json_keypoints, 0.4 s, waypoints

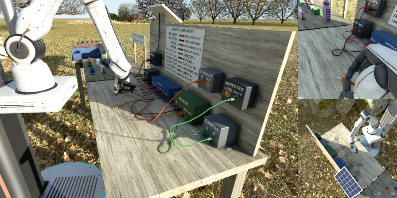R 409 219 68, -36 25 -90, 54 84 2, 0, tips 25 53 154, 26 78 156, 9 65 87, -15 61 78, -32 60 71. Base. Camera 520 -806 495, 6 91 -42, 100 -7 0
{"arm": {"points": [451.6, 189.0, 175.7, 403.4, 210.9, 67.6, 414.2, 227.7, 68.0], "thumb": [24.9, 52.7, 154.4], "index": [26.1, 77.7, 156.0], "middle": [9.5, 64.8, 86.9], "ring": [-14.6, 61.3, 78.1], "little": [-31.7, 60.1, 70.6]}, "base": [0.0, 0.0, 0.000]}

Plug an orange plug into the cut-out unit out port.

{"arm": {"points": [476.5, 159.8, 224.6, 437.9, 199.1, 117.5, 453.5, 212.2, 118.6], "thumb": [29.0, 76.8, 140.4], "index": [31.2, 55.6, 142.0], "middle": [9.5, 64.0, 88.3], "ring": [-14.5, 61.9, 78.9], "little": [-30.7, 59.8, 71.0]}, "base": [0.0, -0.1, 0.000]}
